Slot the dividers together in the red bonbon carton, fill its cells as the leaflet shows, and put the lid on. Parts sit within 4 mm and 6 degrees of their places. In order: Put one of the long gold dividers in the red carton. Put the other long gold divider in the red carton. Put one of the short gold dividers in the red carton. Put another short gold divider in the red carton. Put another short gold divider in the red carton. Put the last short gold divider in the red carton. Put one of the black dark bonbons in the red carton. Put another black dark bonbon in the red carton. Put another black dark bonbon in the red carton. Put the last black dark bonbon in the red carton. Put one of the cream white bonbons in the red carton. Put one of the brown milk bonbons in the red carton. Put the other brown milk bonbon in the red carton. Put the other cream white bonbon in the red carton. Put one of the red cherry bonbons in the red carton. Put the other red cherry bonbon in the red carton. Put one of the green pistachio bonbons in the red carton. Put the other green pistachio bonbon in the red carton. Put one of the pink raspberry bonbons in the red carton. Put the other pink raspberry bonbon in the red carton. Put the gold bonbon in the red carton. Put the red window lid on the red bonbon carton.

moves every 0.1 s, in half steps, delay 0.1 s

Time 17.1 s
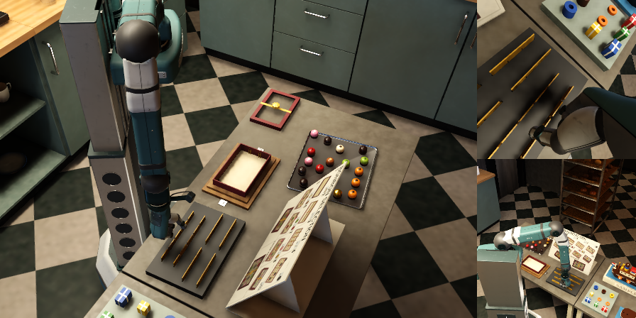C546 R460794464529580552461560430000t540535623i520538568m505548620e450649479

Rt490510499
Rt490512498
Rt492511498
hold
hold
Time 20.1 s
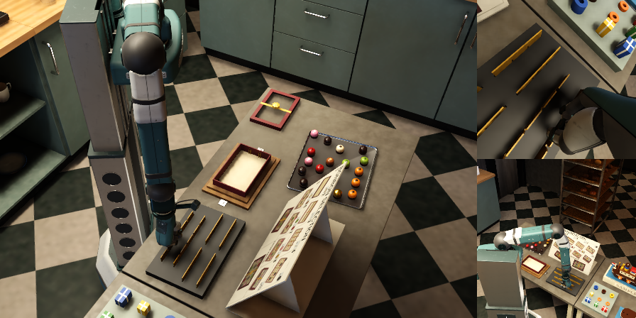C546 R463800463529580553461560430000t517550620i520539568m504549621e453655478

hold
hold
R498490502
R500474502
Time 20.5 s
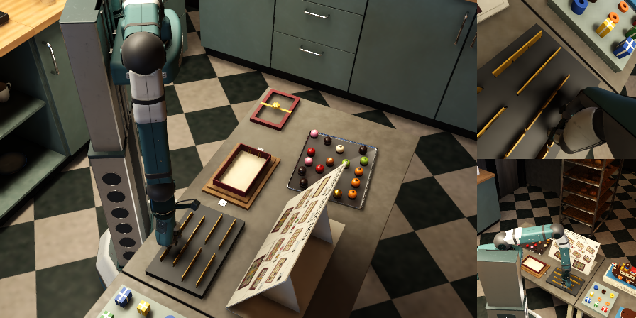C546 R463800463529580553461560430000t517551620i520539568m504549621e453655478

R502452504
R509438511500502500500
R533452537500506500500
R554478563502508500500
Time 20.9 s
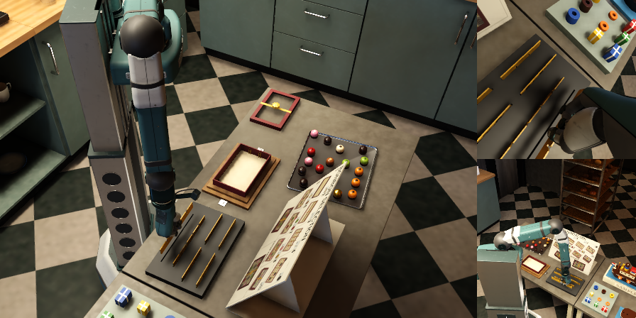C546 R464791464530580552461560430000t516551620i520539568m504550621e453646480

R565494576502508500500
R567498579502508500500
R565500580502508500500
R567500581
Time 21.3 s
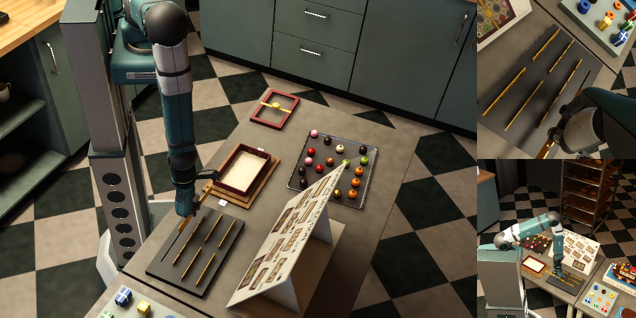C546 R478788481533580551456560433000t516551620i520539568m504550621e465641485

R567500579502502502500
R567500579
R567500579502498502500
R567500579
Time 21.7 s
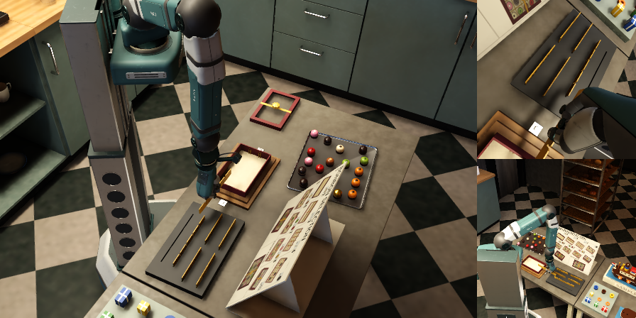C546 R493788499533579551455561435000t516551620i520539568m504550621e482641493

R567500579500498502500
R567500579500496502500
R565498576500496502500
R562500572500496502500
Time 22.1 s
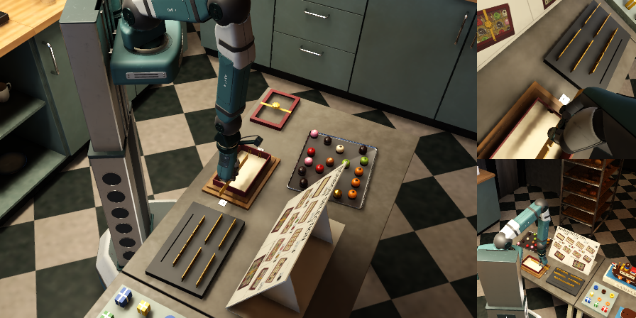C546 R507788516531580552456560434000t516551620i520539568m504550621e499641508

R545508552
R525514528
R509510509
hold
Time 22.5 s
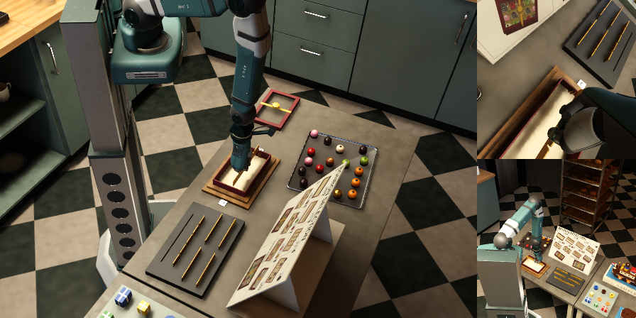C546 R516790526529580553456560433000t516551620i520539568m504550621e509642520

R500500500
hold
hold
R504504500
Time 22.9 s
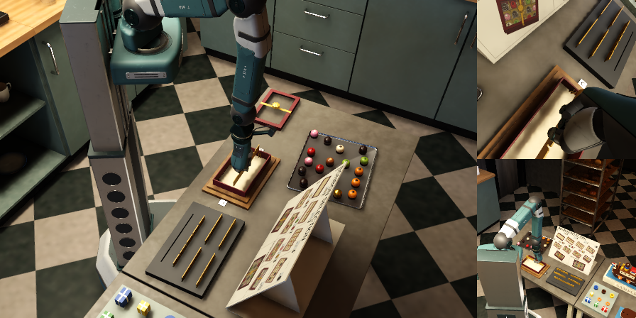C546 R516790526529580553456560433000t516551620i520539568m504550621e509643520

R508510501500502498500
R506516501
R502518500
R500522500500500500500
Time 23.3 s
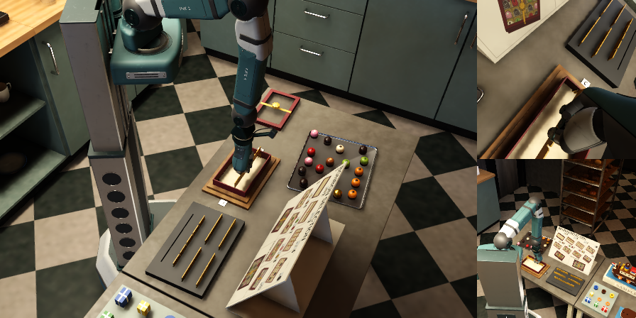C546 R517793526530580552456560433000t516551620i520539568m504550621e510645521

R500522500
R500524500
R500522500
R498514500
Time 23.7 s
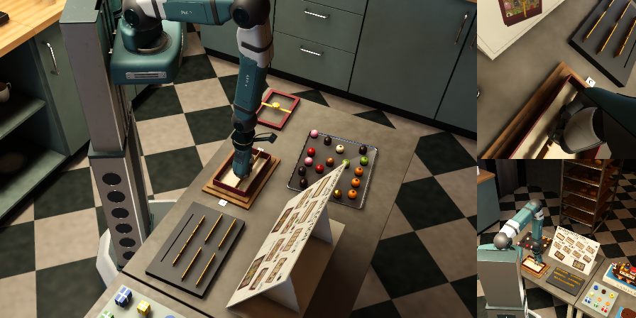C546 R517797526530580552456560433000t516551620i520539568m504550621e512650520

R500504500
hold
hold
Rt508496501m501498499
Rt509493502m501496498
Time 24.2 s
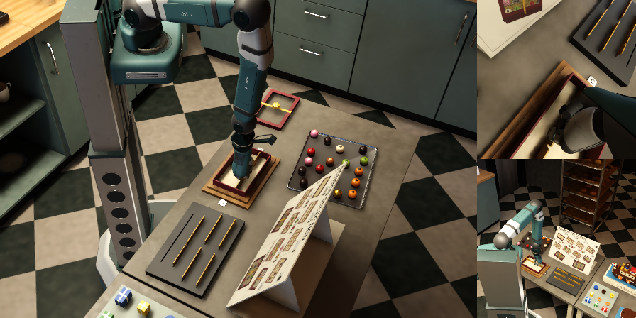C546 R517799526530580552456560433000t516551620i520539568m504550621e512651520

Rt509492502m501495498
Rt508497500m501495497
Rt507501499m501496498
R502500500t505503499m500499499
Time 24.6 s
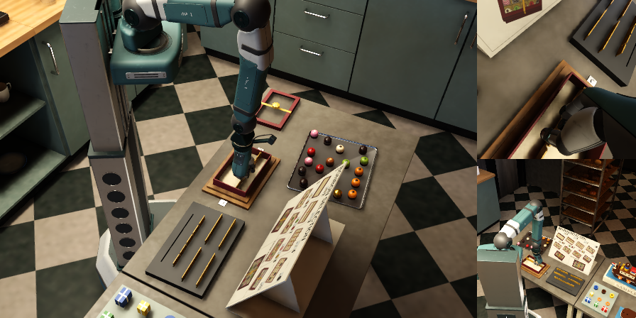C546 R517799526530580552456560433000t526544622i520538568m505546619e512651520

Rm499503502
Rm499507504
Rt500501500m498509504
Rm497508503
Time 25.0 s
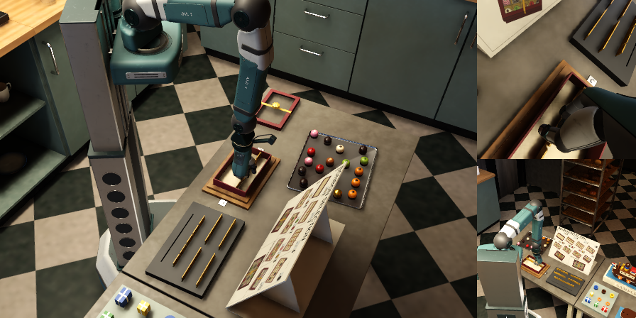C546 R517799527530580552456560433000t531546621i520538568m505547620e512651520

R500500498t500503498m498505502
Rt500503498m500499499
Rt500501499m502495498
R498498502t500500501m502494498
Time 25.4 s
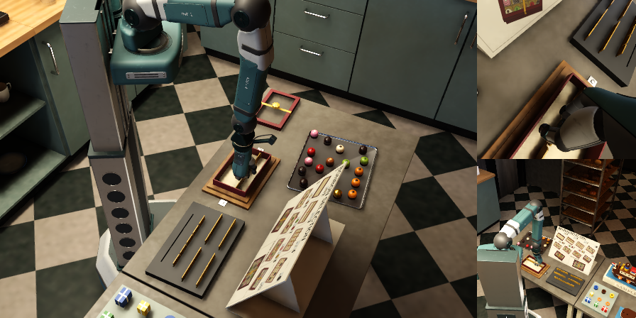C546 R517799526530580552456560433000t531548620i520538568m502554622e512651520

R498486502m502492497
R494470499m501491495
R485454487m500491495
R473446467m500498498
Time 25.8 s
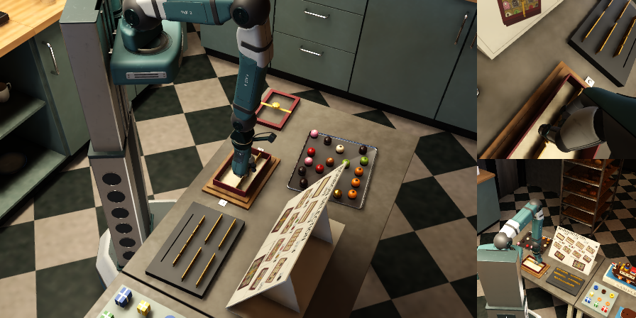C546 R516796526530580552456560433000t531546622i520538568m505545619e511648520

R457466440500504498500t500501499m500504502
R443494418m501506503
R436506410500504500500m499505503
R436508410500504500500t500503498
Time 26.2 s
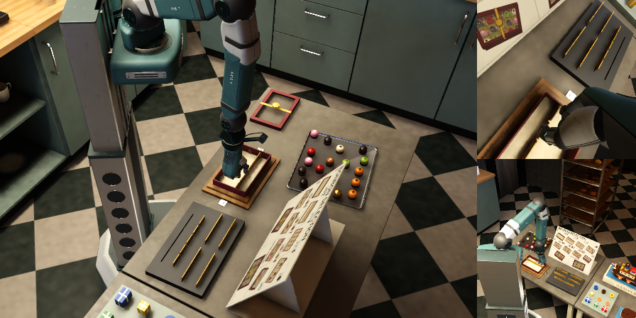C546 R509789517532580551455560434000t530546622i520538568m505544618e501641509

R436508412
R436508412498502498500
R438508410498500498500t500502499
R438508410t500500501
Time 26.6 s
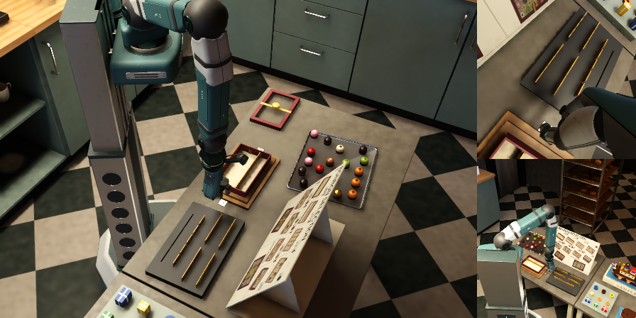C546 R496790497533579551454561435000t530548620i520538568m504548620e484643493

R438508410498496500500t500499501
R438508410498492500500
R438506410498490500500
R442506414498490500500
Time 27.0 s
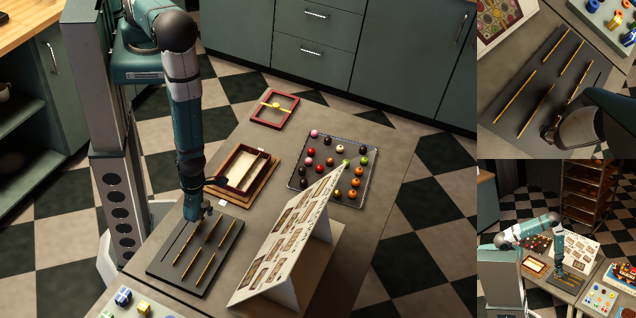C546 R481792475532580551457561433000t530547621i520538568m504548620e468646484

R454506433498492500500
R468504453498494500500
R484502476
hold
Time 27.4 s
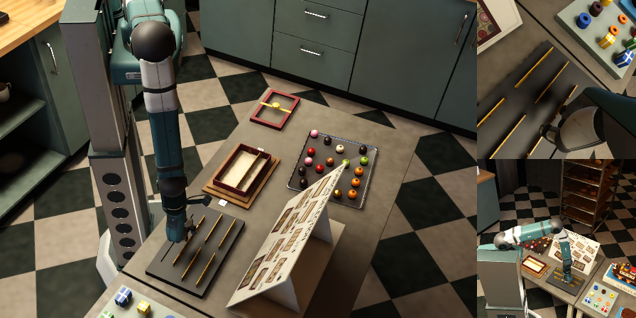C546 R471793461530580552461560430000t531547621i520538568m504548620e458650480

hold
hold
hold
R504518498
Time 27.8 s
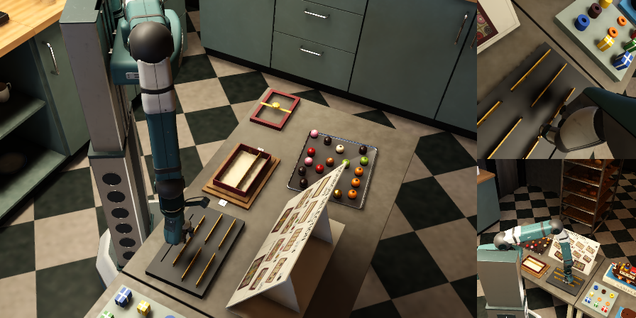C546 R470794459529580552461560430000t530547621i520538568m504548620e457650480

R508534497500498500500
R508534497
R508524497500500500500
R504512498
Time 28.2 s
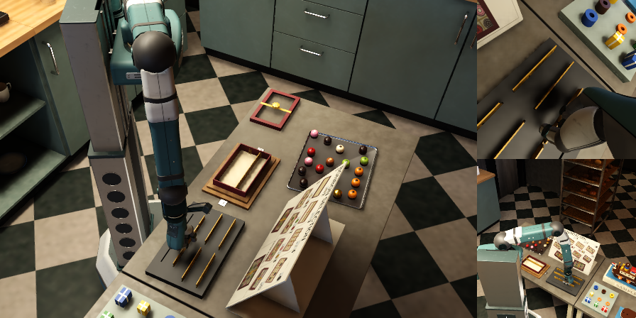C546 R471799459529580553462560430000t531547621i520538568m504548620e458655479

R502504498
hold
R500500500
Rt488503499
Rm501501500
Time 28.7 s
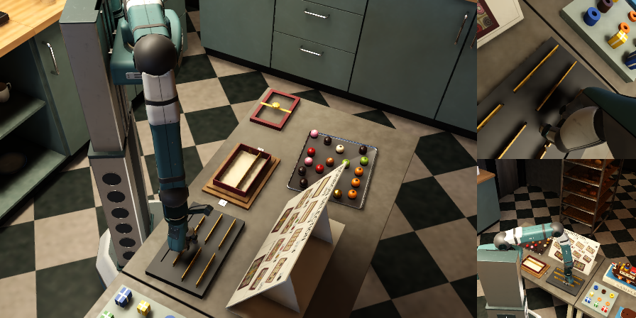C546 R472800458529580553462560430000t531547621i520538568m504548620e459657478

Rt489503499m501501501
Rm501502501
Rt495503499
Rt494505499m500502501
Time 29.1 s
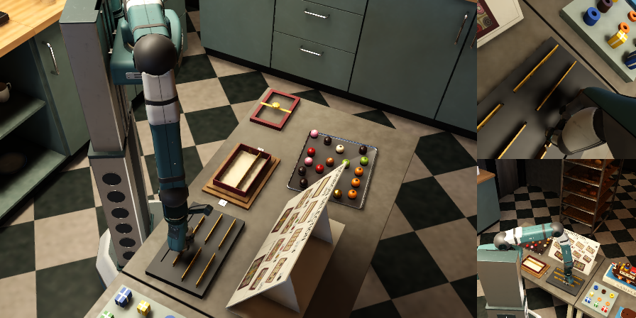C546 R472800459529580553462560430000t520549620i520538568m505548620e459657478

Rt492507498m499501501
Rt492508497
Rt492509495
Rt492510494m499500500
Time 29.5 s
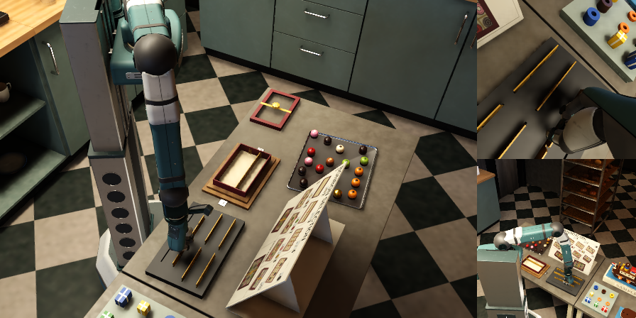C546 R472800458529580552462560430000t518549621i520539568m504548620e459657478

hold
hold
R498488500
R498470502
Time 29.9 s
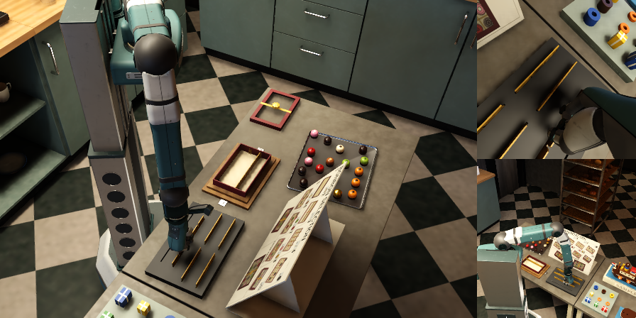C546 R472800458529580553462560430000t516551620i520539568m503549620e459657478

R503446510500502500500
R512434525500504500500
R529454557502508500500
R544484588504512500500
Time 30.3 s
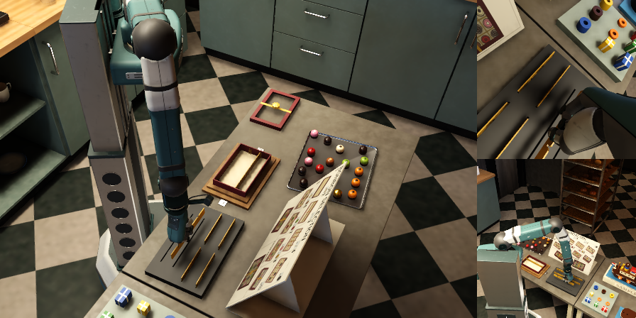C546 R472792460530580552461560430000t516552620i520539568m503549621e459647481

R551498601502512500500
R553500601502510500500
R551500601502508502500
R549500601502506502500
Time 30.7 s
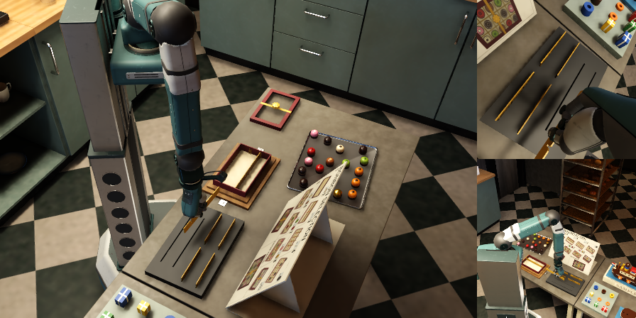C546 R483788481534580550455560434000t516552620i520539568m503549621e471641487

R551500601502502502500
R551500603
R551500601502496502500
R551500599502494502500
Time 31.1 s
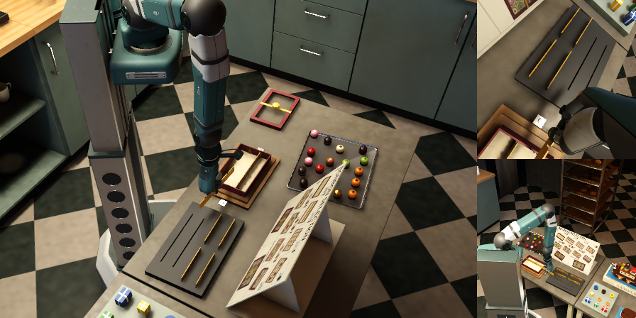C546 R493788500534579550453561436000t516552620i520539568m503549621e487641497

R551500599500492502500
R547500595500492502500
R536506570500492502500
R522514542
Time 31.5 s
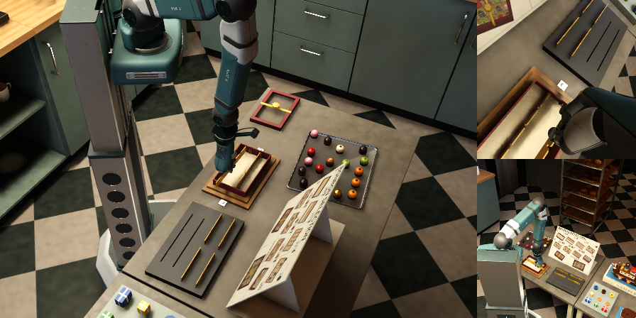C546 R505788525530580552455560434000t516552620i520539568m503549621e505641514

R508512517
hold
hold
hold
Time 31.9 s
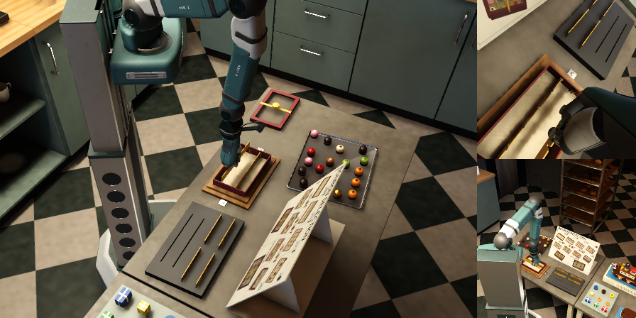C546 R507790531529580553456560433000t516552620i520539568m503549621e509643520

hold
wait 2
R502498498
hold
R500500498
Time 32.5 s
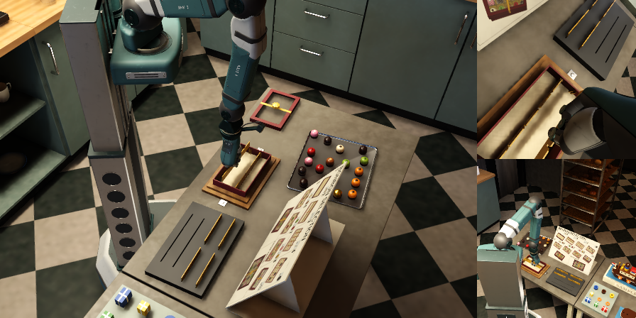C546 R507790531529580553456560433000t516552620i520539568m503549621e509643520

hold
hold
R502500498500502500500
R506502499500504502500
